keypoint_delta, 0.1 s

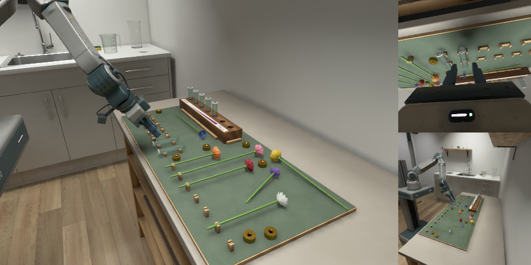R -154 375 786, 51 82 26, -40 -5 92, 36. Base. Camera 1273, -1 44 90, 100 2 0

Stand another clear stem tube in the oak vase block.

R498508501505497497501502496 B500500500
